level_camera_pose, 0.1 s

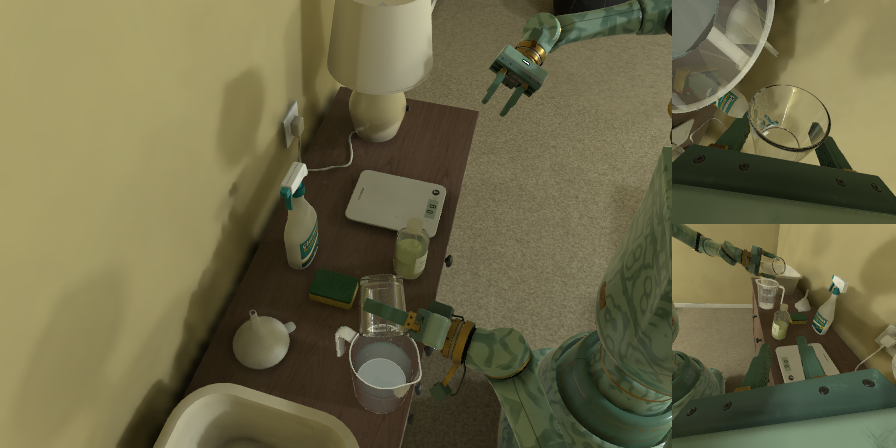R 329 738 916, -57 32 -75, -81 -38 45, 36. L 54 771 435, -87 12 47, -31 -89 -34, 76. Camera 998, -2 78 63, 100 2 0
R582685479443532425419462545036 L513693359413512547469411466076

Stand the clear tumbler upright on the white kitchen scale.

L514693359413512547469411466066
